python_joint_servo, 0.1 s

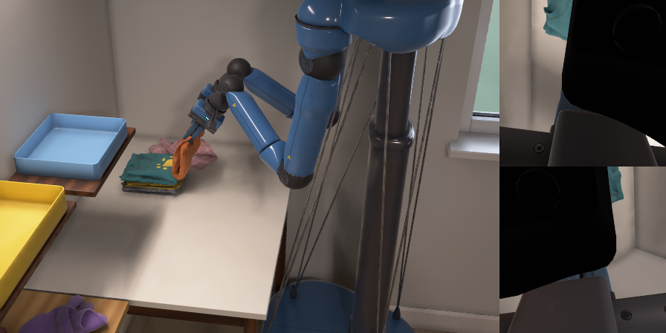R joints -16 -5 133 -6 -91 -77, 480 -124 206, 60 7 -80, 80 0 60, 7. L joints -40 5 121 -21 -94 -58, 481 -18 206, 60 -4 -80, -80 0 -60, 7. Torso joints 701. Base. Camera 1 1825 1232, 13 -85 -51, -99 -16 0
right.servo_j([-0.278, -0.094, 2.316, -0.099, -1.580, -1.351])
right.gripper.move(0.007)
left.servo_j([-0.698, 0.095, 2.104, -0.364, -1.649, -1.016])
left.gripper.move(0.007)
torso.move(0.701)
base.move(0.000, 0.000, 0.000)

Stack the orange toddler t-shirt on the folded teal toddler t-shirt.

right.servo_j([-0.271, -0.076, 2.294, -0.085, -1.587, -1.361])
right.gripper.move(0.006)
left.servo_j([-0.684, 0.106, 2.085, -0.354, -1.652, -1.021])
left.gripper.move(0.006)
